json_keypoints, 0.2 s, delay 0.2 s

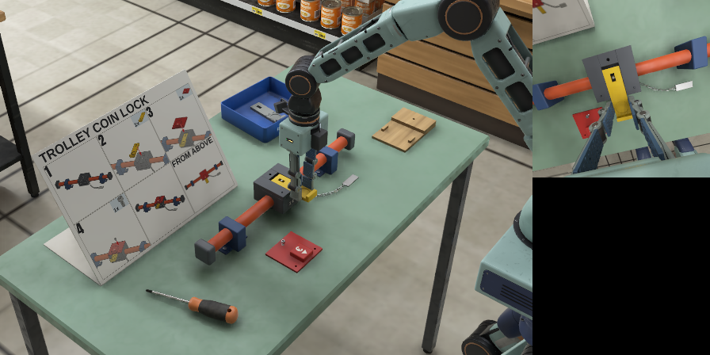R 532 144 943, 0 0 -100, 0 -100 0, 31. Base. Camera -248 1197 2025, 50 -60 -63, -77 -64 -1
{"arm": {"points": [531.8, 143.4, 1062.9, 531.4, 169.4, 943.0, 531.7, 118.1, 942.8]}, "base": [0.0, 0.0, 0.000]}

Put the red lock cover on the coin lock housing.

{"arm": {"points": [531.7, 143.4, 1062.8, 531.3, 177.0, 942.9, 531.6, 110.6, 942.6]}}
